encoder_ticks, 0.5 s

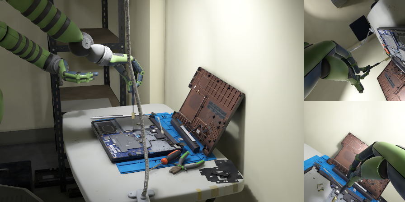R joints 40 15 27 120 -53 -11 15, 645 -341 193, 35 10 -93, 90 23 37, 1, tips 17 33 146, 24 49 142, 6 50 141. L joints -89 83 -66 133 -11 -98 -36, 532 -168 201, 90 -43 0, 43 90 1, 26, tips 15 -20 147, 23 -62 144, 7 -62 144. Torso joints 351. Camera 354 -1687 597, 25 92 -31, 97 -26 0
2503,2218,2353,3409,1440,1922,2223,1,17,33,146,24,49,142,6,50,141,1040,2998,1292,3560,1920,936,1644,26,15,-20,147,23,-62,144,7,-62,144,351

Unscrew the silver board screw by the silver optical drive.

2607,2262,2441,3348,813,1871,2726,0,17,47,145,21,38,137,6,43,138,1040,2997,1291,3560,1919,937,1645,27,15,-20,146,23,-62,144,7,-62,144,350
